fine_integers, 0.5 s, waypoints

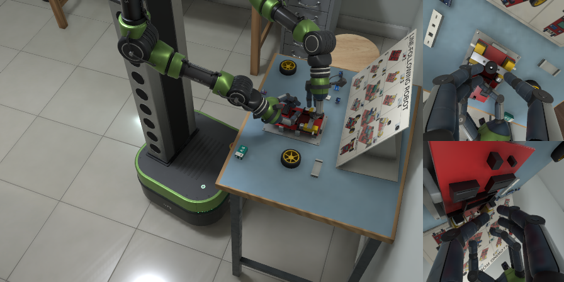R 488 -5 871, 42 78 -46, -65 61 45, 12, tips 0 -15 145, 12 14 147, -12 14 147. L 551 0 902, 0 0 -100, 60 -80 0, 34, tips 0 26 146, 12 -25 147, -12 -25 146. Base. Camera 863 -981 2059, -36 48 -80, 83 55 -5
48789,-487,87111,-5994,21146,9648,1210,0,-1518,14544,1151,1401,14651,-1152,1403,14650,55082,-9,90192,-29774,-9873,-16,3372,0,2585,14560,1152,-2498,14658,-1151,-2495,14627,0,0,0

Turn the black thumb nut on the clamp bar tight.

49150,-60,86038,-5991,21162,9614,1191,0,-1471,14555,1151,1531,14683,-1152,1532,14682,55228,316,89455,-29810,-9749,9,1855,0,1421,14179,1151,-1611,14443,-1152,-1680,14413,-1,-44,-1
